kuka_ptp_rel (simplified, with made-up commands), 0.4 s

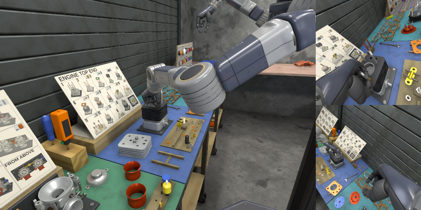R joints 80 95 -57 72 108 -93 -17, 457 -441 466, -6 16 -98, 94 34 0, 7, tips 15 31 124, 15 63 126, 7 44 74, -10 40 66, -21 39 60. L joints 26 61 -85 69 68 -44 3, 577 8 122, -6 -15 -99, -76 64 -5, 1, tips 18 -36 106, 19 -58 108, 7 -45 63, -10 -43 56, -22 -42 51. Torso joints 674. Base. Camera 231 735 457, 39 -84 -37, -91 -41 -4

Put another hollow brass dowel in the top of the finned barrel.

R: PTP_REL {A1 -0.23, A2 -0.03, A3 -0.15, A4 -0.22, A5 -0.11, A6 0.09, A7 -0.07}
R: GRIP(7.5)
L: PTP_REL {A1 -0.38, A2 -0.64, A3 -1.29, A4 -1.77, A5 0.82, A6 2.01, A7 -1.13}
L: GRIP(0.0)
